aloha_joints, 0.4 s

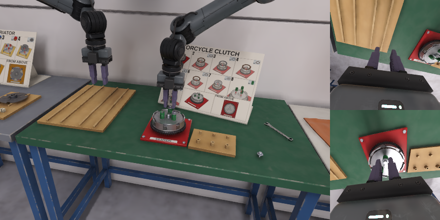R joints 41 18 -111 89 -49 -45 -28, 202 -57 103, 0 0 -100, 0 -100 0, 21. L joints 7 51 -65 115 -53 -57 -54, 181 212 177, 0 0 -100, 8 -100 0, 32. Torso joints 756. Base. Camera -579 -187 488, 87 17 -46, 20 -98 3
[0.126, 0.889, -1.132, 2.002, -0.933, -0.994, -0.946, 0.34, 0.714, 0.316, -1.929, 1.548, -0.847, -0.783, -0.492, 0.22, 0.756, 0.000, 0.000, 0.000]

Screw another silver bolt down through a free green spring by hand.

[0.126, 0.890, -1.131, 2.002, -0.933, -0.994, -0.945, 0.34, 0.713, 0.315, -1.927, 1.546, -0.847, -0.783, -0.490, 0.00, 0.756, 0.000, 0.000, 0.000]
